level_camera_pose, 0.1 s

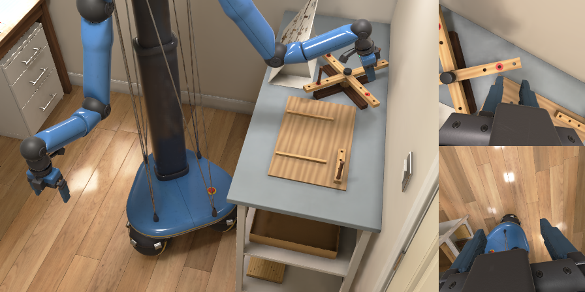R -572 1304 993, 0 100 0, -96 0 29, 94. L 570 1217 1494, 35 94 2, 5 0 -100, 30. Base. Camera 2229, -1 73 68, 100 1 0
R357826498500600500404500529094 L643804623535594502505500400030 B500500500

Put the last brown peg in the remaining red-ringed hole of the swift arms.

L638805611535594502505500400030
